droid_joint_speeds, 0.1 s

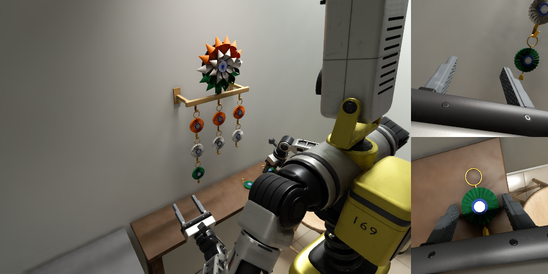R joints 21 39 -32 88 35 -70 -156, 491 -304 17, 34 0 -94, 0 -100 0, 68. L joints -15 41 -36 103 -112 -57 -43, 408 252 160, 95 0 32, 0 -100 0, 68. Torso joints 461. Camera -161 530 801, 72 -47 -50, -55 -83 -1

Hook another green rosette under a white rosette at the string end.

[0.00, 0.01, 0.01, 0.01, 0.02, -0.01, -0.01, 0.53, 0.00, 0.00, 0.00, 0.00, 0.00, 0.00, 0.00, 0.38, 0.000]
